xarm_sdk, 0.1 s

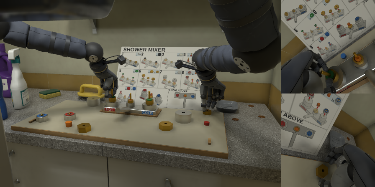R 636 -305 48, 0 1 -100, 90 -44 0, 44, tips 15 17 124, 24 77 125, 7 77 125, -10 41 66, -22 39 59. L 609 85 72, 0 1 -100, -100 6 0, 9, tips 18 -30 106, 18 -63 108, 6 -44 64, -10 -42 57, -21 -41 52. Camera -262 -254 335, 94 23 -26, 23 -97 -1
right.set_servo_cartesian([636.5, -304.7, 48.3, -179.8, -0.4, 63.8])
right.set_gripper_position(392)
right.move_thumb(15.1, 17.4, 123.9)
right.move_index(23.9, 76.7, 125.0)
right.move_middle(6.7, 76.7, 124.8)
right.move_ring(-10.2, 40.6, 66.1)
right.move_little(-21.7, 39.4, 59.3)
left.set_servo_cartesian([608.7, 85.5, 72.0, -180.0, 0.4, -93.5])
left.set_gripper_position(77)
left.move_thumb(18.1, -29.9, 106.3)
left.move_index(17.9, -62.8, 107.8)
left.move_middle(6.3, -44.2, 64.4)
left.move_ring(-9.6, -41.9, 57.3)
left.move_little(-21.3, -41.4, 52.4)

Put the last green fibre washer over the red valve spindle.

right.set_servo_cartesian([636.5, -304.8, 48.3, -179.8, -0.4, 63.8])
right.set_gripper_position(394)
right.move_thumb(14.7, 17.2, 123.8)
right.move_index(23.9, 76.7, 125.1)
right.move_middle(6.7, 76.6, 124.8)
right.move_little(-21.4, 39.4, 59.4)
left.set_servo_cartesian([608.7, 85.2, 72.0, -180.0, 0.4, -93.5])
left.set_gripper_position(133)
left.move_thumb(17.4, -24.7, 107.3)
left.move_index(17.4, -67.8, 107.7)
left.move_middle(6.3, -44.3, 65.3)
left.move_ring(-9.7, -42.1, 56.9)
left.move_little(-20.3, -40.5, 53.1)
